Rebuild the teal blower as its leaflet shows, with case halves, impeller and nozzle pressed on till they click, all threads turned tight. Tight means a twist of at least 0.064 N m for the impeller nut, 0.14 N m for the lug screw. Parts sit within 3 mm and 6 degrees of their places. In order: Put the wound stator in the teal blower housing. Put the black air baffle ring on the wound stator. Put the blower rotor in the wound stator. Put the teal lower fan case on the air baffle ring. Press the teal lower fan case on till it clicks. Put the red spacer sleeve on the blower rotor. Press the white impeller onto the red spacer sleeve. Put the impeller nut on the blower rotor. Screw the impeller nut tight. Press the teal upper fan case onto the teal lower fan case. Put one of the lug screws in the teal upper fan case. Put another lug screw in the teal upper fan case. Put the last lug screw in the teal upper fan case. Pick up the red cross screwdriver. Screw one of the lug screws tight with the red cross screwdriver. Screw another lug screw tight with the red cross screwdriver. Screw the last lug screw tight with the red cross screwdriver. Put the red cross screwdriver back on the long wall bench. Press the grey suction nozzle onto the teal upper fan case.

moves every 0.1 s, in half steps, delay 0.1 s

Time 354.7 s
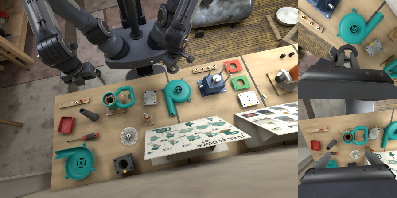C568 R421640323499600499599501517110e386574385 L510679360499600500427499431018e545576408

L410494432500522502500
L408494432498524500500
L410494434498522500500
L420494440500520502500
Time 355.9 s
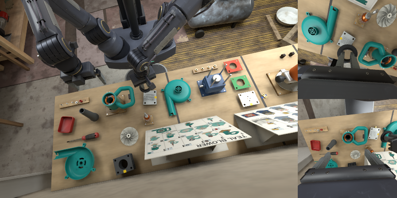C568 R421640323500600499599501517110e386574385 L476676335499600499410499457018e533588371

L496502494
hold
hold
B500494500
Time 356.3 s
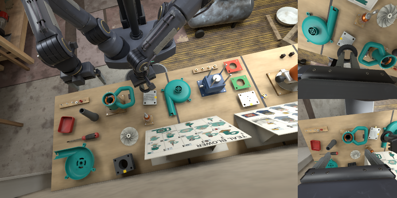C568 R421640323500600499599501517110e386574385 L476676335499600500410499457018e533588370

B500482500
B500468501
L482500500 B500456500
B498447496
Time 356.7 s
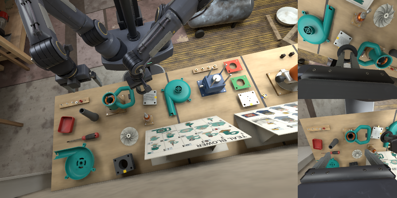C568 R414640320499600500598501518110e379574384 L469676332499600500410499455018e526588369

B496441494
B498441500
B500443502
B501449501
